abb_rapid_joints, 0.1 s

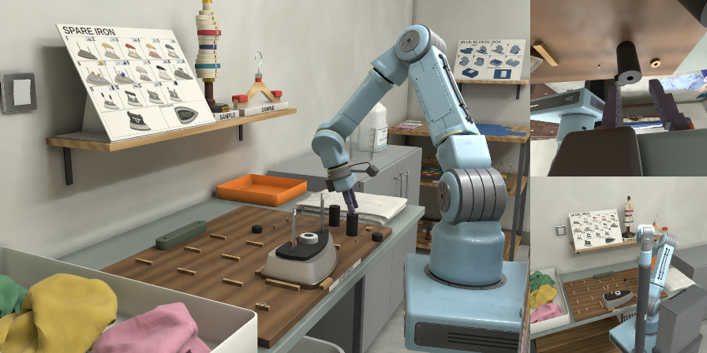R joints 72 39 41 119 -58 68 -17, 325 -281 100, -34 5 -94, -10 -99 -1, 39. Torso joints 529. Base. Camera 223 1192 513, 22 -95 -22, -97 -23 0
MoveAbsJ [71.7,38.7,40.8,118.7,-58.1,68.0,-17.0], vmax, fine, tool0;
g_MoveTo 38.8;
Set_torso [528.5];
Set_base [0.0,0.0,0.0];

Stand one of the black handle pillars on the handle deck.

MoveAbsJ [70.9,40.2,39.8,118.7,-58.7,66.5,-15.2], vmax, fine, tool0;
